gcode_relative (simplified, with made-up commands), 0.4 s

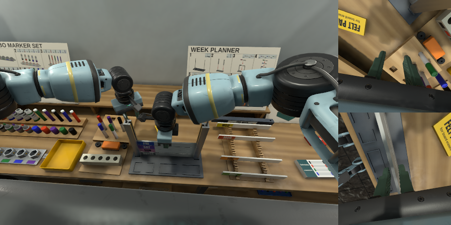R 397 37 126, 0 -1 -100, 100 1 0, 18. L 501 198 141, 0 0 -100, -54 84 0, 37. Base. Head 4 48. Camera 111 5 627, 67 5 -74, 7 -100 0

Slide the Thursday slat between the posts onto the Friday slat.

T1 G91 G1 X-0.5 Y-0.6 Z15.0 A0.0 B0.0 C0.0 S17.7
